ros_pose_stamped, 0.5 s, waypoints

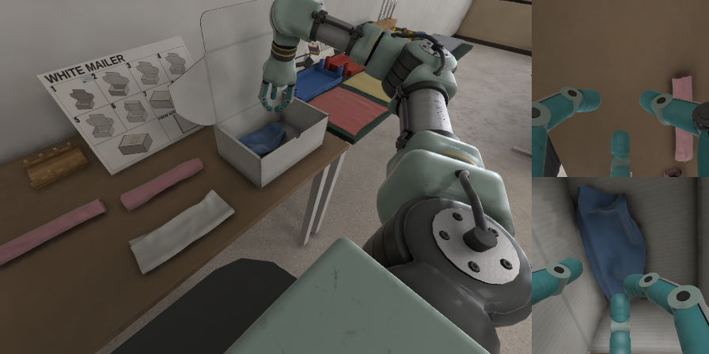R 523 -479 167, 18 0 -98, -74 66 -13, 30, tips 0 -45 146, 10 6 147, -10 6 147. L 495 311 200, 17 10 -98, 92 33 20, 40, tips 0 28 147, 25 -14 146, -25 -14 147. Base. Head -42 48. Camera 84 -53 536, 49 -45 -75, -67 -74 0
right_pose: {position: {x: 0.5232, y: -0.4786, z: 0.1666}, orientation: {x: -0.408, y: 0.909, z: -0.037, w: 0.080}}
right_gripper: {position: 0.0298}
right_thumb: {thumb_x: 0.0000, thumb_y: -0.0449, thumb_z: 0.1461}
right_index: {index_x: 0.0104, index_y: 0.0061, index_z: 0.1468}
right_middle: {middle_x: -0.0103, middle_y: 0.0057, middle_z: 0.1468}
left_pose: {position: {x: 0.4952, y: 0.3114, z: 0.1998}, orientation: {x: 0.572, y: 0.814, z: 0.092, w: 0.040}}
left_gripper: {position: 0.0403}
left_thumb: {thumb_x: 0.0000, thumb_y: 0.0279, thumb_z: 0.1468}
left_index: {index_x: 0.0245, index_y: -0.0138, index_z: 0.1461}
left_middle: {middle_x: -0.0246, middle_y: -0.0140, middle_z: 0.1469}
base: {forward: 0.0000, left: 0.0000, turn_left: 0.000}
head: {pan: -0.731, tilt: 0.839}

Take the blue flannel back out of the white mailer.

right_pose: {position: {x: 0.5451, y: -0.5006, z: 0.1348}, orientation: {x: -0.102, y: 0.994, z: -0.002, w: 0.027}}
right_gripper: {position: 0.0301}
right_thumb: {thumb_x: 0.0000, thumb_y: -0.0452, thumb_z: 0.1461}
right_index: {index_x: 0.0099, index_y: 0.0054, index_z: 0.1463}
right_middle: {middle_x: -0.0099, middle_y: 0.0054, middle_z: 0.1463}
left_pose: {position: {x: 0.4952, y: 0.3115, z: 0.1997}, orientation: {x: 0.572, y: 0.814, z: 0.092, w: 0.040}}
left_gripper: {position: 0.0405}
left_thumb: {thumb_x: 0.0000, thumb_y: 0.0283, thumb_z: 0.1471}
left_index: {index_x: 0.0247, index_y: -0.0141, index_z: 0.1462}
left_middle: {middle_x: -0.0247, middle_y: -0.0147, middle_z: 0.1461}
